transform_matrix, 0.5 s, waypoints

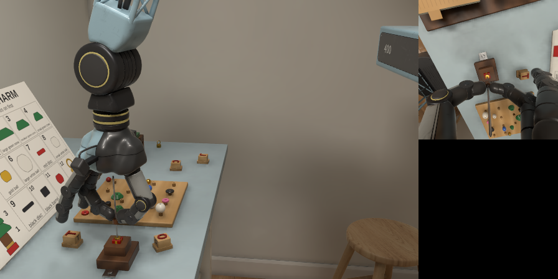R 681 101 885, 3 -2 -100, 93 -36 4, 5, tips 0 -16 158, 30 98 175, 0 12 161, -30 97 175. Base. Camera 482 778 1261, 4 -95 -31, -100 -4 0
matrix: 0.358 0.933 0.032 0.681 0.934 -0.358 -0.018 0.101 -0.005 0.037 -0.999 0.885; gripper: 0.005; thumb: 0.000 -0.016 0.158; index: 0.030 0.098 0.175; middle: 0.000 0.012 0.161; ring: -0.030 0.097 0.175
base: 0.000 0.000 0.000

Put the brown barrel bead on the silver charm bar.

matrix: 0.359 0.933 0.038 0.681 0.933 -0.359 -0.016 0.101 -0.001 0.041 -0.999 0.875; gripper: 0.008; thumb: 0.000 -0.017 0.158; middle: 0.000 0.014 0.161
